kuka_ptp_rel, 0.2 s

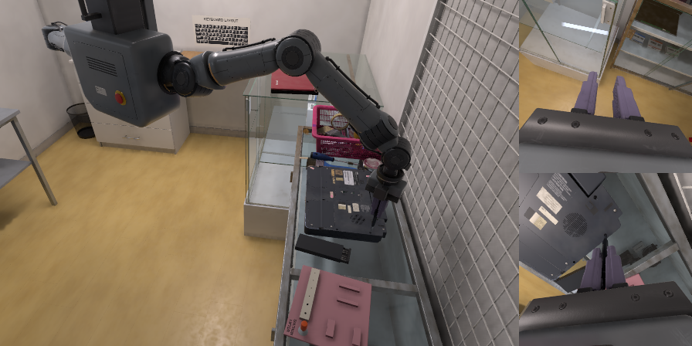R joints -19 118 -70 68 2 48 -74, 135 -847 1083, 0 0 -100, -11 -99 0, 9. L joints 60 83 -64 123 -43 9 -105, 477 259 1164, 43 -61 -67, -82 -57 0, 26. Torso joints 545. Base. Camera -663 -917 1758, 68 42 -60, 53 -84 2

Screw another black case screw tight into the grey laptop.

R: PTP_REL {A1 -5.22, A2 0.68, A3 -1.11, A4 -0.43, A5 9.39, A6 -0.42, A7 -17.26}
R: GRIP(0.3)
